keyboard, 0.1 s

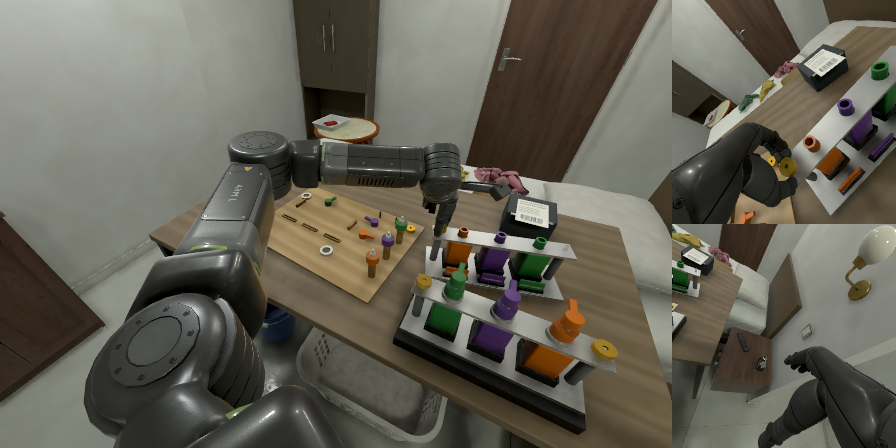R 483 207 -149, 0 100 0, 81 0 59, 96, tips 15 -12 123, 21 106 124, 4 106 125, -13 107 122, -28 104 102. L 235 427 519, 0 100 -1, -49 0 -87, 28, tips 14 -26 124, 23 -69 125, 6 -68 125, -10 -41 59, -21 -40 53. Base. Head 54 37. Camera 1398, -2 62 78, 100 3 0

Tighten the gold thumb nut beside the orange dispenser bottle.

L> w1 q11 ring 0 0 2 little 0 1 1
